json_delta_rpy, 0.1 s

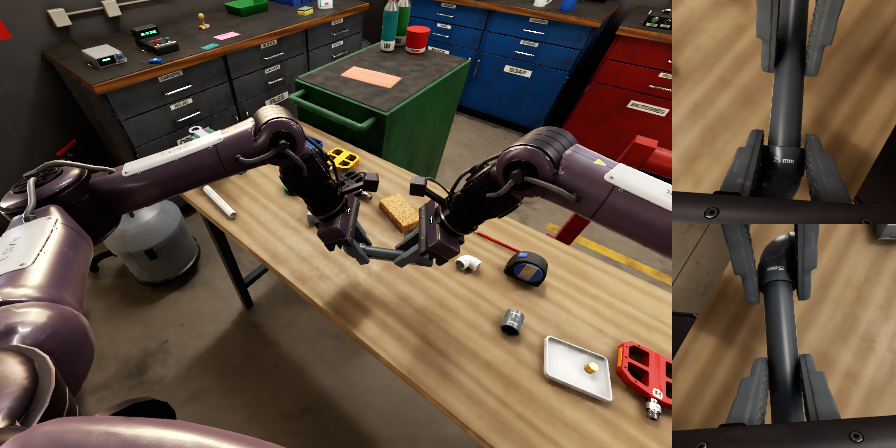R 513 30 929, -8 50 -86, 99 17 0, 24. L 500 103 924, 7 -51 -85, -99 -17 2, 32. Base. Head 20 47. Camera 132 28 1403, 64 23 -73, 34 -94 0

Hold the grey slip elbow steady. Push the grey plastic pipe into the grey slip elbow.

{"right": {"position": {"x": 0.1, "y": 0.1, "z": 0.4}, "rotation": {"roll": 0.3, "pitch": -0.2, "yaw": 0.3}, "grip": 0.42}, "left": {"grip": 0.01}}
